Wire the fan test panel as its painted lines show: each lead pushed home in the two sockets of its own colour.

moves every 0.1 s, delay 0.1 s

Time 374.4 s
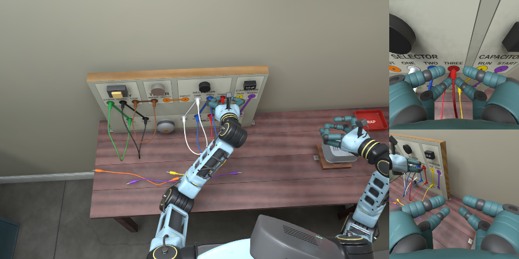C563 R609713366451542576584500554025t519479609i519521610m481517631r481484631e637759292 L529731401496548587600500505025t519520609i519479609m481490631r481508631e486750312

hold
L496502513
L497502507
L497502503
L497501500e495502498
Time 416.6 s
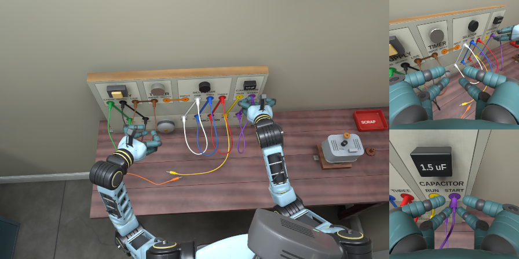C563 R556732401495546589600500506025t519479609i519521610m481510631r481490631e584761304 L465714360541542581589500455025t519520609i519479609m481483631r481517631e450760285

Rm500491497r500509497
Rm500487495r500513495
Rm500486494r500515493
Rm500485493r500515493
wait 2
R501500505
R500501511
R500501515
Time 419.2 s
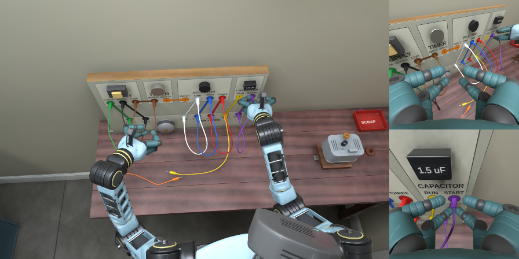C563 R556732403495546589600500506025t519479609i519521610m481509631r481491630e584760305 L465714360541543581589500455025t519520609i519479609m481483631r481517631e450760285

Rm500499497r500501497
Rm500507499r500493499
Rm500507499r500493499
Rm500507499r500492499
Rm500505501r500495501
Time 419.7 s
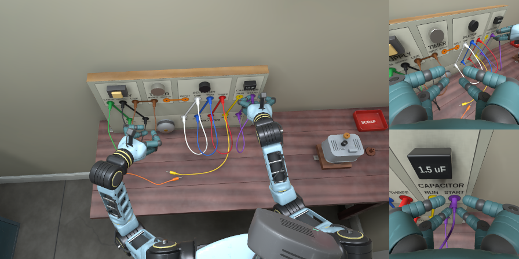C563 R556732403495546589600500506025t519479609i519521610m481513629r481487629e584760305 L465714360541542581589500455025t519520609i519479609m481483631r481517631e450760285

Rm500502502r500498502
hold
hold
hold
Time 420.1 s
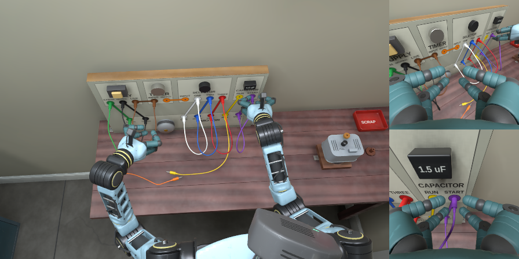C563 R556732403495546589600500506025t519479609i519521610m481517631r481483631e584760305 L465714360541542581589500455025t519520609i519479609m481483631r481517631e450760285

hold
R500490486500499500500
R498480473500498500500e505500502
R492473458500495500500e509500503
R485472450500491500500e506501501
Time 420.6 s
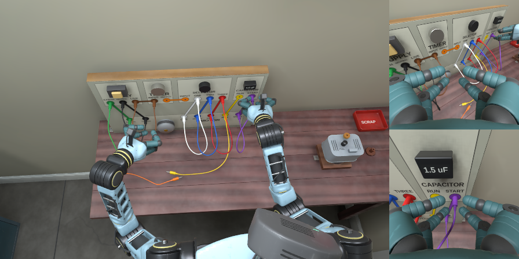C563 R556730400494546589600500506025t519479609i519521610m481517631r481483631e584760305 L465714360541542581589500455025t519520609i519479609m481483631r481517631e450760285

R476477446500486500500e500503496
R467485446500483500500e495505491
R460494448500480500500
R454502452500478500500e502507489
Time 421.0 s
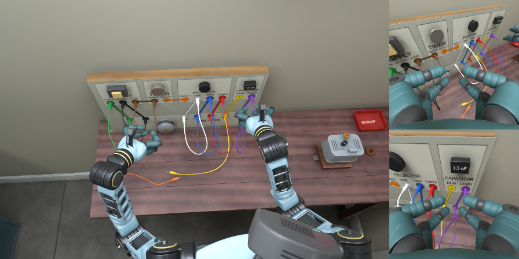C563 R547722382481545587598500521025t519479609i519521610m481517631r481483631e585762303 L465714360541542581589500454025t519520609i519479609m481483631r481517631e450760285

R451509456500476500500e510508491
R449516460500476501500e511509490
R449522463500476501500e510510486
R448527466500476501500
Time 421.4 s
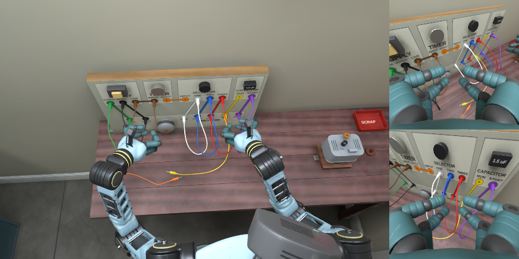C563 R533724370463545581591499542025t519479609i519521610m481517631r481483631e587764300 L465714360541542581589500454025t519520609i519479609m481483631r481517631e450760285

R448531469500475501500
R448534472500475501500
R449538475500476501500
R451542478500476501500e506508485
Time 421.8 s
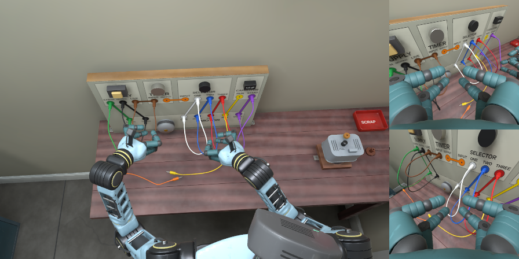C563 R515733360443544569577499563025t519479609i519521610m481517631r481483631e589767295 L465714360541542581589500455025t519520609i519479609m481483631r481517631e450760285

R453545482501477501500
R455548484501477501500
R457551487500477501500
R460554490500478501500
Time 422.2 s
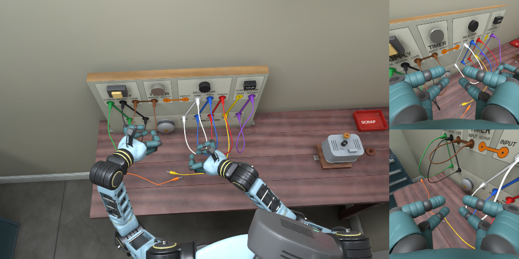C563 R499747354428544553559499581025t519479609i519521610m481517631r481483631e591769291 L465714360541543581589500455025t519520609i519479609m481483631r481517631e450760285

R463557494500479501500
R467559498500479501500
R471561502500481501500
R477561506500483501500
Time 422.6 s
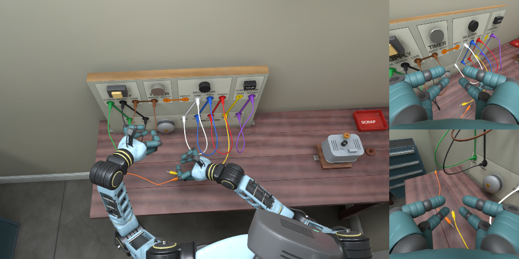C563 R486765351417544535538499592025t519479609i519521610m481517631r481483631e592768293 L465714360541543581589500455025t519520609i519479609m481483631r481517631e450760285

R484552510500488501500
R491540511500492501500
R497526509
R500514505
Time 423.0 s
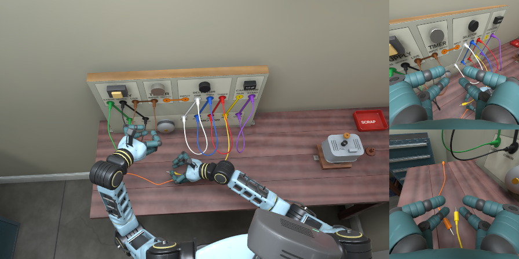C563 R479782353412543521523500597025t519479609i519521610m481517631r481483631e591765299 L465714360541543581589500455025t519520609i519479609m481483631r481517631e450760285

R501506502500499500500
hold
hold
hold
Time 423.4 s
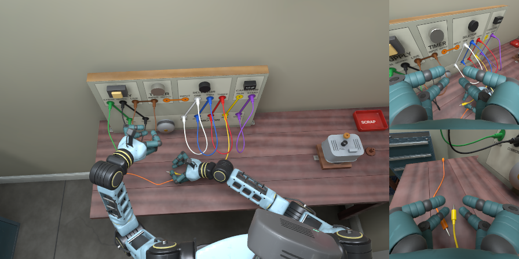C563 R479786354412543519521500598025t519479609i519521610m481517631r481483631e591764301 L465714360541542581589500455025t519520609i519479609m481483631r481517631e450760285

hold
R501506499
R502512498500500501500
R502515498
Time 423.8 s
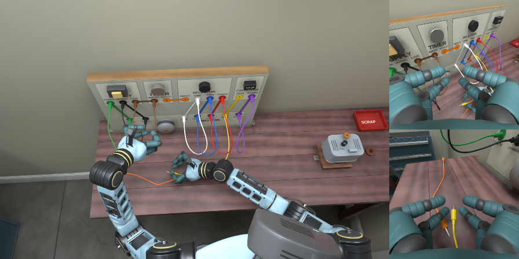C563 R479787354412543519521500598025t519479609i519521610m481517631r481483631e591764301 L465714360541542581589500455025t519520609i519479609m481483631r481517631e450760285

R502515499
R501512499
R501508499
R501505498
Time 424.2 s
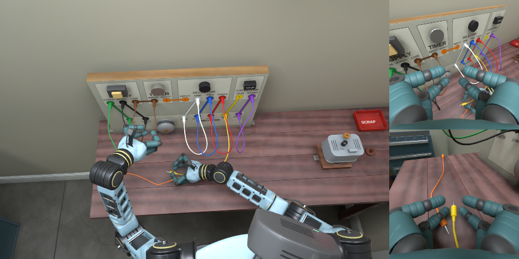C563 R479791354411542519521500598025t519479609i519521610m481517631r481483631e591765300 L465714360541542581589500455025t519520609i519479609m481483631r481517631e450760285

hold
Rr500499501
Rr500498502
Rr500497502
Rr500495502
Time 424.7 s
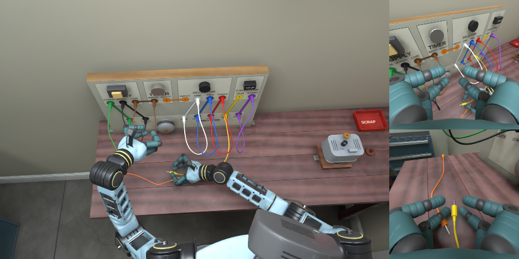C563 R479791354411542519521501598025t519479609i519521610m481517631r481484631e591765300 L465714360541542581589500455025t519520609i519479609m481483631r481517631e450760285

Rr500494502
R501502499r500494502
R501499499r500493502
Rr500493501
Rr500494500
Rr500496499
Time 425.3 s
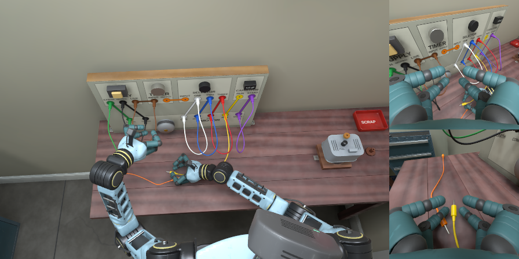C563 R479791354411542519521501598025t519479609i519521610m481517631r481482632e591765300 L465714360541542581589500455025t519520609i519479609m481483631r481517631e450760285

Rr500499499
Rr500502499
Rr500504500
Rm500493500r500501500
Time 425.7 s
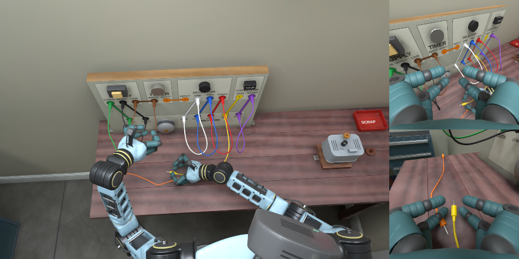C563 R479791354411542519521500598025t519479609i519521610m481517631r481481631e591765300 L465714360541542581589500455025t519520609i519479609m481483631r481517631e450760285

Rr500507501
Rr500507501
Rm500497500r500507501
Rr500507501
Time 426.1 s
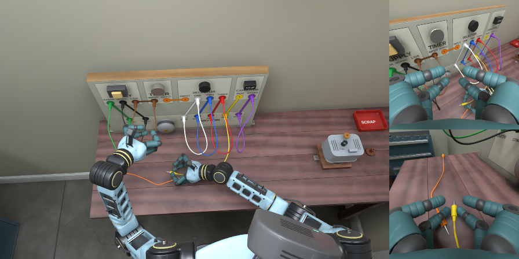C563 R479791354411542519521500598025t519479609i519521610m481511631r481486631e591765300 L465714360541542581589500455025t519520609i519479609m481483631r481517631e450760285

Rr500508500
Rm500498499r500509499
Rm500496499r500508497
Rm500494498r500504497
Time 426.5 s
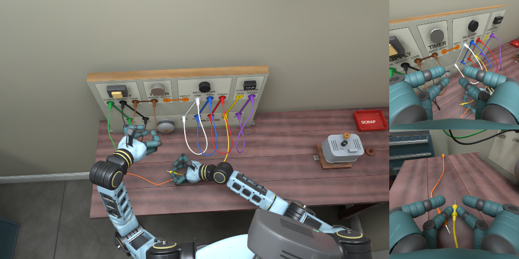C563 R479791354411542519521500598025t519479609i519521610m481512632r481492633e591765300 L465714360541542581589500455025t519520609i519479609m481483631r481517631e450760285

Rm500492497r500497498
Rm500490496r500493499
Rm500489495r500493499
hold
